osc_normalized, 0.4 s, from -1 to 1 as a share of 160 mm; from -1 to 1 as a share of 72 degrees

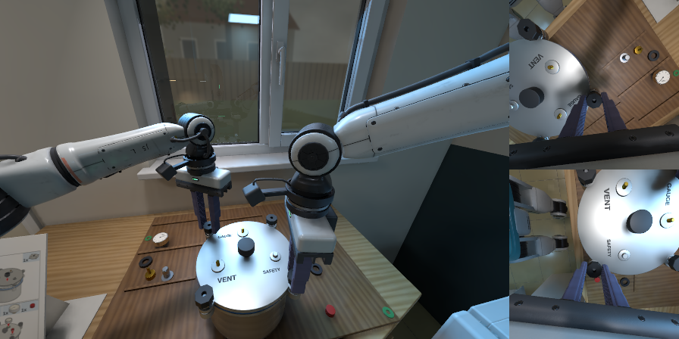R 374 -106 188, 0 0 -100, 99 -12 0, 31. L 529 86 188, 0 0 -100, 45 89 0, 32. Base. Camera 162 -8 514, 91 -7 -41, -8 -100 0

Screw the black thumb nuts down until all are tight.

[-0.002, -0.003, 0.001, 0.003, 0.001, 0.242, 0.35, 0.002, 0.000, -0.001, 0.000, 0.000, 0.244, 0.29, 0.000, 0.000, 0.000]
